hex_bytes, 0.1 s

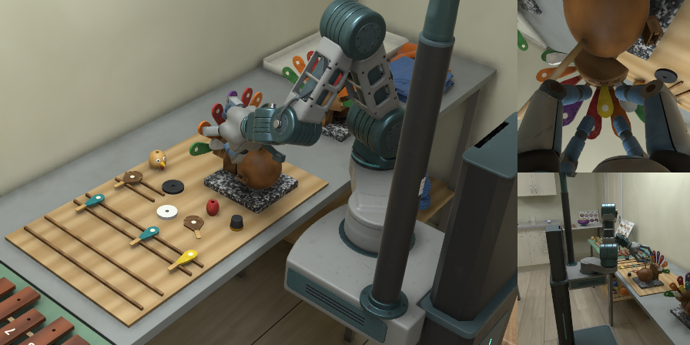R -18 930 1550, -33 52 78, -94 -8 -34, 52, tips 0 -37 157, 36 0 157, 0 34 157, -34 0 157. Base. Camera 1114, 3 56 83, 100 -6 0

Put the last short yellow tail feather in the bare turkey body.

7CE88C76581787B8F7AE2800800800800800800800800800800800800800800800
